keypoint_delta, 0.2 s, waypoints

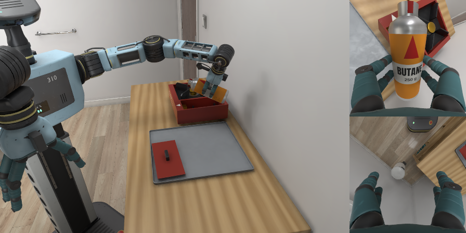R -275 334 342, 0 100 0, 60 0 80, 112, tips 19 -66 131, 19 66 131, -19 66 131, -19 -66 131. L 141 467 1018, -15 84 53, 43 -43 80, 55, tips 18 35 130, 19 -36 131, -19 -37 131, -19 35 131. Camera 685, -3 52 86, 100 5 0

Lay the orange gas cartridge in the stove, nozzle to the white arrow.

R500500500 L493496566485543439530512445t500470491i500546481m500546482r500456483
